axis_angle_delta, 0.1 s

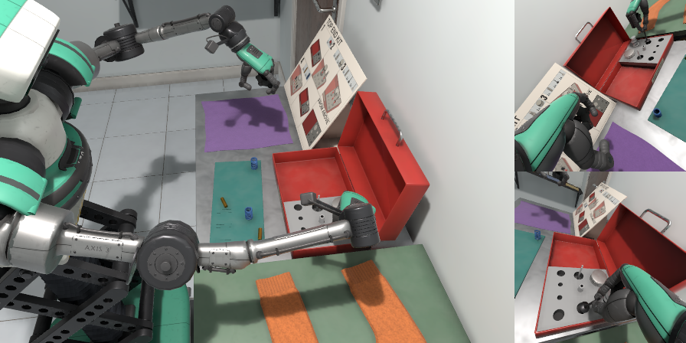R 668 -121 109, -16 23 -96, 52 85 11, 0, tips 15 39 124, 16 55 126, 6 44 67, -10 41 60, -21 41 55. L 546 300 194, 1 0 -100, -86 51 0, 29, tips 16 -17 107, 16 -77 108, 7 -44 74, -10 -40 65, -21 -40 59. Base. Camera 448 -660 836, 6 71 -70, 99 -12 -3

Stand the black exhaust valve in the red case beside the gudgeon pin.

right position: -0.1 0.0 -0.1; thumb: 0.1 0.5 -0.1; index: 0.1 -0.4 -0.1; middle: 0.0 0.0 -0.1; ring: 0.0 0.0 0.0; little: 0.1 0.0 0.0
left position: 0.0 0.0 0.0; thumb: -0.1 0.0 0.0; index: 0.0 0.0 0.0; middle: 0.0 0.0 -0.1; ring: 0.0 0.0 0.0; little: 0.0 0.0 0.0
